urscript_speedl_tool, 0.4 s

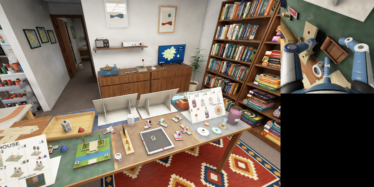R -994 768 498, 61 78 13, -76 63 -17, 71, tips 0 -44 147, 37 21 147, -38 22 146. Base. Camera 801, -1 47 88, 100 2 0

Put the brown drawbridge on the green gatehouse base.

speedl(in_tool([0.001, 0.004, 0.009, 0.00, 0.00, 0.00]), a=5)
rq_move(129)
set_thumb([0.000, 0.000, 0.000])
set_index([-0.007, -0.004, 0.003])
set_middle([0.006, -0.004, 0.003])
set_base([0.000, 0.000, 0.000])
